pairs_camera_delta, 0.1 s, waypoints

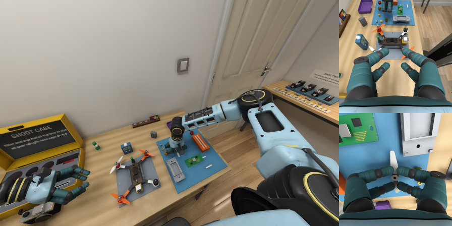R 37 226 681, -1 75 66, -96 19 -22, 4, tips 19 -10 109, 19 9 108, -19 10 109, -19 -9 107. L -320 256 420, 72 25 65, 41 61 -68, 26, tips 19 21 131, 19 -21 131, -19 -21 131, -19 21 131. Base. Camera 1460, 0 -75 -67

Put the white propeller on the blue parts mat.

R: position x=+16 y=-7 z=+28 rotation rx=+0.5 ry=-3.8 rz=-3.6 grip=-4 thumb thumb_x=+0 thumb_y=+2 thumb_z=-2 index index_x=+0 index_y=-2 index_z=-1 middle middle_x=+0 middle_y=-3 middle_z=-2 ring ring_x=+0 ring_y=+1 ring_z=-1 | L: position x=+0 y=+0 z=-1 rotation rx=+0.4 ry=+0.1 rz=+0.1 grip=-1 thumb thumb_x=+0 thumb_y=+0 thumb_z=+0 index index_x=+0 index_y=+0 index_z=+0 middle middle_x=+0 middle_y=-1 middle_z=+0 ring ring_x=+0 ring_y=+1 ring_z=+0 | base forward=+1 left=-1 turn_left=+0.0
